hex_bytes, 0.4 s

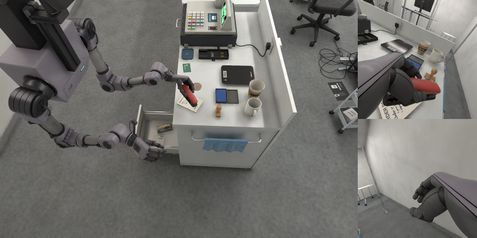R -119 960 417, 86 51 7, 30 -38 -88, 20, tips 15 29 124, 22 64 125, 5 64 126, -12 65 122, -32 66 110. L 18 1006 794, 43 59 -68, -82 -6 -57, 29, tips 15 -21 124, 22 -67 126, 5 -64 126, -12 -60 122, -31 -61 110. Base. Camera 1888, -4 85 52, 100 4 0

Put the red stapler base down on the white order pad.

800800800800800800CA18008008008008008008008008008008008008008008005E971688F9F585A76DD8A800800800800800800800800800800800800800800800800800800
